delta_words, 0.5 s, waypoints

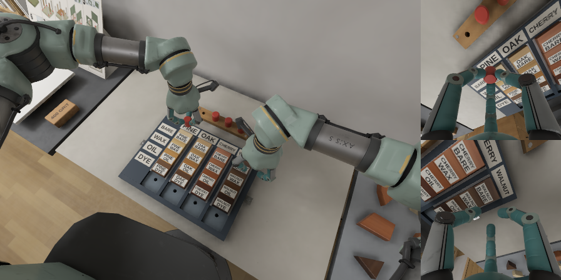R 115 567 212, -1 100 0, 100 1 7, 33, tips 0 -28 145, 19 11 145, -20 12 145. L -81 561 370, 0 100 1, 78 1 -63, 20, tips 0 17 146, 17 -9 146, -15 -9 146. Base. Camera 655, -2 88 47, 100 2 0

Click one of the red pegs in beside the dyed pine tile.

R right 17 away 5 cw 4 open 7t500501501i505502501m495502501 L left 73 down 1 near 121 ccw 29 close 15t500476486i471518479m526517480 B500500500
